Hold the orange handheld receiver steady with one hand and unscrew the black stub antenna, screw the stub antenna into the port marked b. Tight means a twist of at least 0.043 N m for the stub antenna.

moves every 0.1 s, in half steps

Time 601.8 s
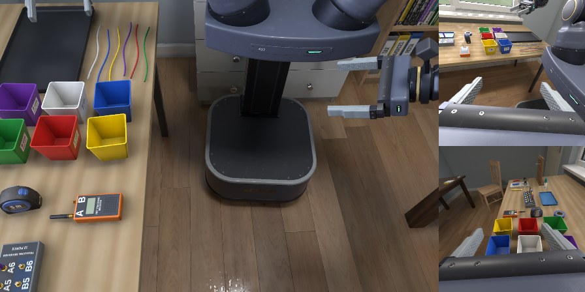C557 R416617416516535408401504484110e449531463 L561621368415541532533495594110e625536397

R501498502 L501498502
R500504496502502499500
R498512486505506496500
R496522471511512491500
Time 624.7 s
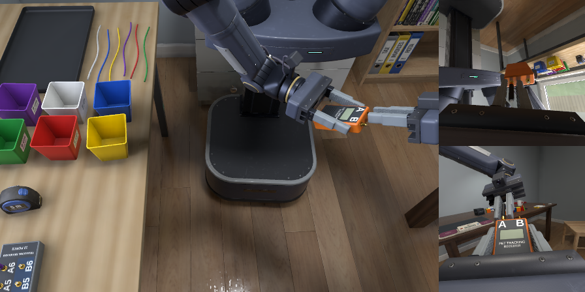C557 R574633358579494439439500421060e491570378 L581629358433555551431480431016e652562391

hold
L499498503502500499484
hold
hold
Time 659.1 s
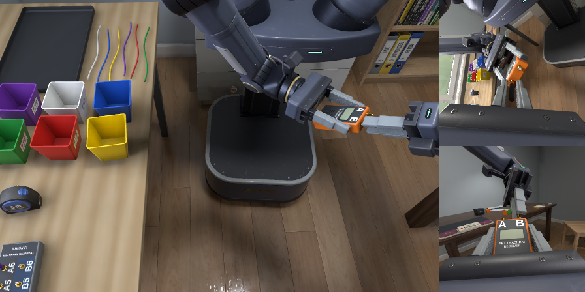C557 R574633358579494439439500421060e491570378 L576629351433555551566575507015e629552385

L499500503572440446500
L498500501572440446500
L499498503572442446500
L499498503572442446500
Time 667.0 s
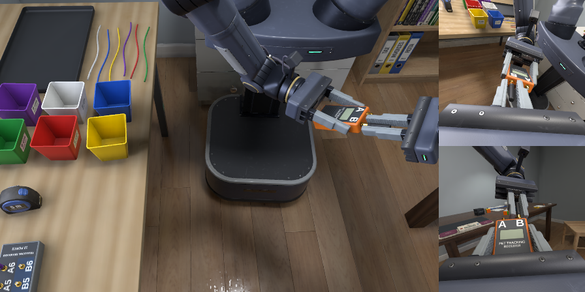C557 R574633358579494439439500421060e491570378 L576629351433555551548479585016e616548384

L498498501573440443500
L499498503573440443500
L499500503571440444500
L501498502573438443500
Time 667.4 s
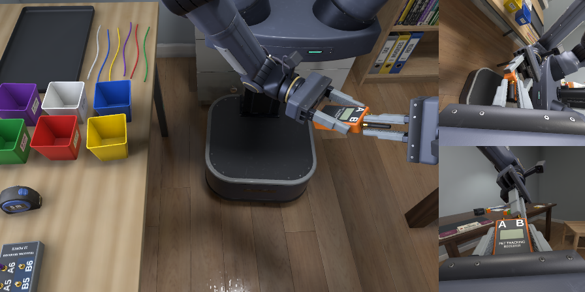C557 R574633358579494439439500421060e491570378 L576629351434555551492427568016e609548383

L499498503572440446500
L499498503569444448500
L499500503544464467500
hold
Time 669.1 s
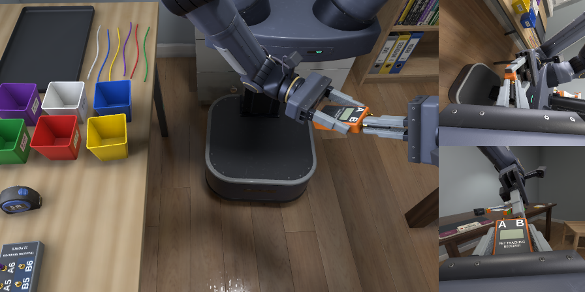C557 R574633358579494439439500421060e491570378 L576629351433554551486424564008e609548383

L501498502428560554500
L501498502426560555500
L501500502424560556500
L499500503424560556500
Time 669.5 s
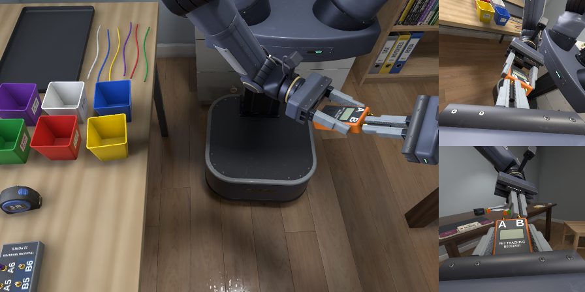C557 R574633358579494439439500421060e491570378 L576629351433555551543472586008e616548384

L499500503424560556500
L501498502426560555500
L501500502426562555500
L500500500428560554500
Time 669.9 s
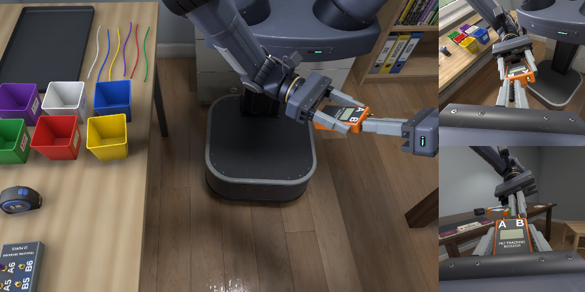C557 R574633358579494439439500421060e491570378 L576629352433555551572530562008e623550384

L499500503426560555500
L499500503426558555500
L499498503424560556500
L498500501425560558500
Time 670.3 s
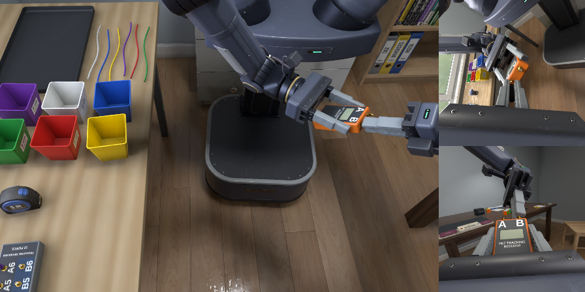C557 R574633358579494439439500421060e491570378 L576629352434555551559580491008e630552385

L498500501426560555500e524516500
L498498501426560555500
L499498503426558555500
L499498503427560557500
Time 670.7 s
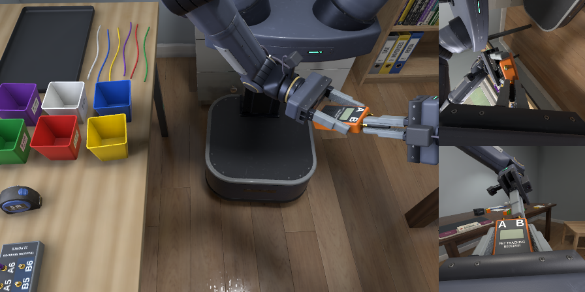C557 R574633358579494439439500421060e491570378 L576629351434555551508573432008e636556385

L499498503427560557500
L498498501427558557500
L499498503427558557500
L499498503427560557500
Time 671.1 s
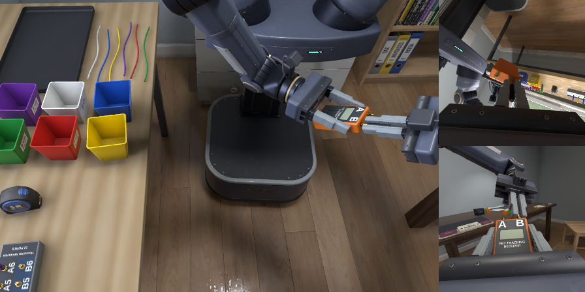C557 R574633358579494439439500421060e491570378 L576629351433555551453521415008e642561386

L499498503431556552500
L498498501456536533500
hold
L499498503497502503500
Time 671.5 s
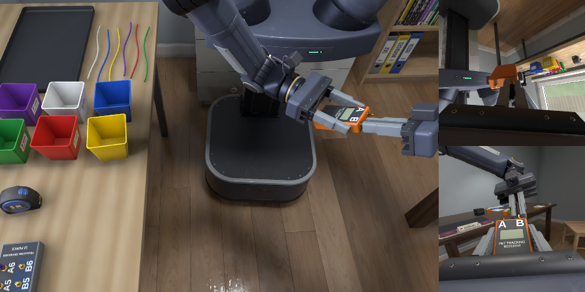C557 R574633358579494439439500421060e491570378 L576629351434555551431480431008e646564386

hold
L499498503500500500500
hold
hold
L499498503500500500510
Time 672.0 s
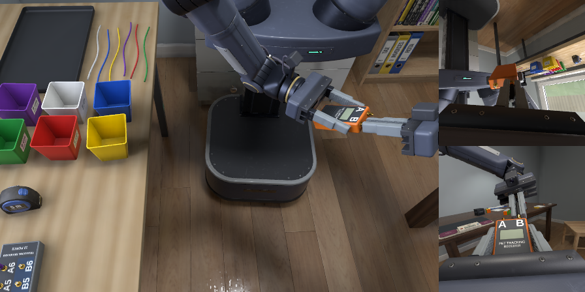C557 R574633358579494439439500421060e491570378 L576629351433555551431480431008e646564386

L499498503500500500508
hold
hold
L499498503517486488500
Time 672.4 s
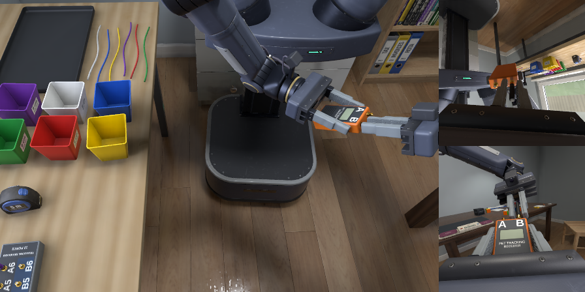C557 R574633358579494439439500421060e491570378 L576629352433555551431480431016e646564386

L499500503544462467500
L498500501565446449500
L498498501573440443500
L499498503572440446500
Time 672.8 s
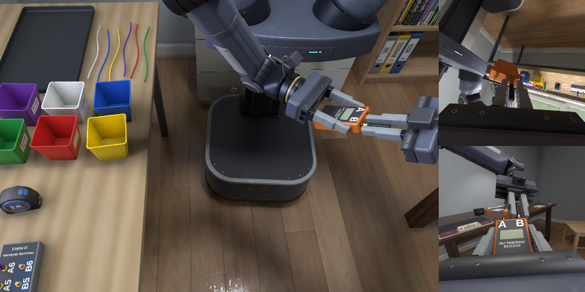C557 R574633358579494439439500421060e491570378 L576629351433555550460531414016e641560386

L499498503572440446500
L499498503572442446500
L499498503575440442500
L501498502575440442500
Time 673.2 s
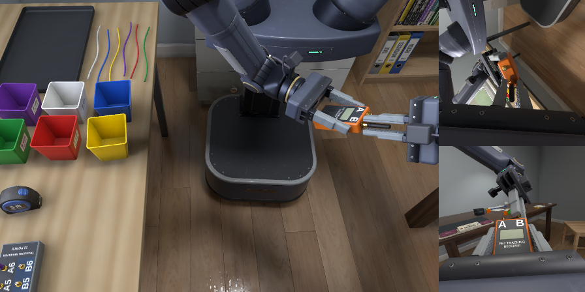C557 R574633358579494439439500421060e491570378 L576629352433555551517577439016e635555385

L499498503573440443500
L499500503572440446500
L499500503572440446500
L501498502574440445500
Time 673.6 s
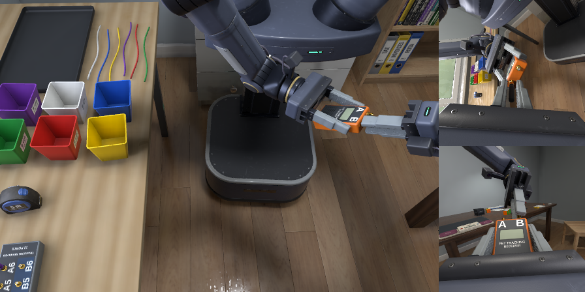C557 R574633358579494439439500421060e491570378 L576629352433555550564577502016e629552385

L499498503573440443500
L499500503571442444500
L499500503572442446500
L498498501572440446500e460494494
